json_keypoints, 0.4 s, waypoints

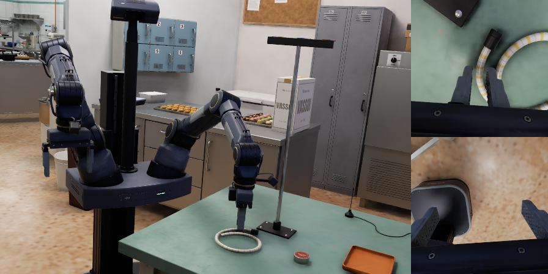R 395 -355 175, 0 0 -100, 0 -100 0, 110. L 631 110 27, 0 0 -100, 84 -54 -1, 18. Base. Camera 1589 -666 564, -82 53 -22, 53 85 8
{"right": {"points": [395.7, -355.3, 295.1, 395.4, -290.1, 175.2, 395.4, -420.1, 175.0]}, "left": {"points": [631.0, 109.1, 147.4, 646.3, 99.4, 27.3, 614.7, 119.9, 27.5]}, "base": [0.0, 0.0, 0.000]}

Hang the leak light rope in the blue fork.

{"right": {"points": [395.4, -354.9, 295.2, 395.2, -289.8, 175.2, 395.2, -419.8, 175.1]}, "left": {"points": [630.6, 108.7, 132.6, 646.0, 98.9, 12.5, 614.4, 119.4, 12.7]}, "base": [0.0, 0.1, 0.000]}
